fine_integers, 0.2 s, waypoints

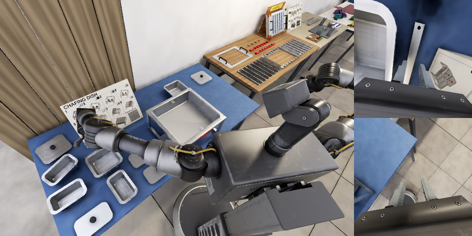R 434 -440 304, 31 -6 -95, -17 -98 1, 42. L 422 721 39, -4 -3 -100, 84 54 -5, 32. Base. Camera -144 384 987, 60 -16 -78, -17 -98 7
43433,-43958,30353,30583,-2661,4901,4178,42188,72050,3883,-15027,-27382,738,3178,0,0,0

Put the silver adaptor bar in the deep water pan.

43441,-43924,30335,30588,-2662,4906,4178,43962,67838,1744,-14942,-27229,1256,3178,2,0,2
